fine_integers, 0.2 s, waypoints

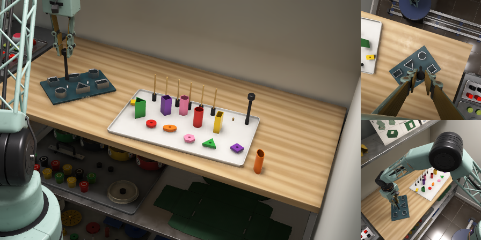R 790 344 1035, 0 0 -100, -17 99 0, 26. Base. Camera -691 -732 1987, 76 29 -57, 40 -91 7
78971,34365,103543,2597,-31255,67,2588,0,0,0

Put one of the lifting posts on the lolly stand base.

79035,34286,103268,2578,-31294,25,0,-1,13,1
